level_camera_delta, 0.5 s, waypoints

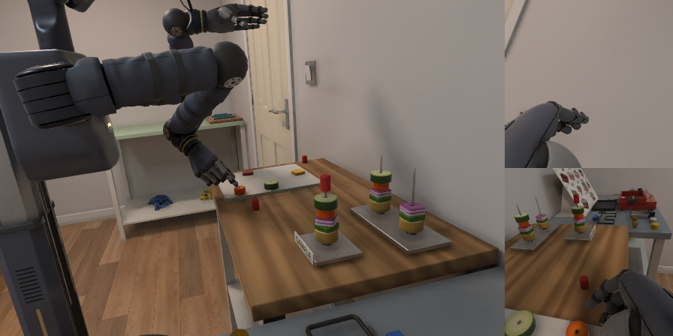R -78 269 846, 65 76 9, 17 -2 -99, 31, tips 15 15 124, 15 79 126, 6 43 74, -10 40 66, -22 39 59. L 19 -152 985, 86 31 -41, -50 36 -79, 96, tips 15 12 123, 21 -106 124, 4 -106 125, -13 -107 122, -28 -104 102. Camera 324, -2 28 96, 100 9 0

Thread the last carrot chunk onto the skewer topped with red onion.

R513522503500500500486t500509500i500487500m500500500r500500500l500500500 L500500500
